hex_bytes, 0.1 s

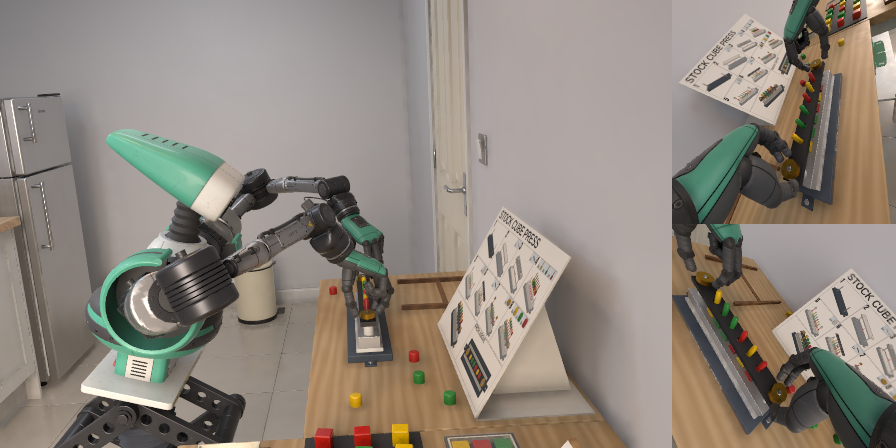R 31 441 1243, 0 100 -1, 91 0 42, 33, tips 15 23 124, 24 71 125, 7 71 125, -10 40 64, -21 39 59. L 35 441 1501, 0 100 1, -66 -1 75, 32, tips 15 -23 125, 24 -70 125, 7 -70 125, -10 -40 66, -22 -40 58. Base. Camera 544, -1 21 98, 100 7 0

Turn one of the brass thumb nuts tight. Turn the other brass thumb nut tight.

80080080080880159AA768008008008008008008008008008007FF80C8008008008008008007FC8045AEA9580080080080080080080080080080080080080C80C80F800800800
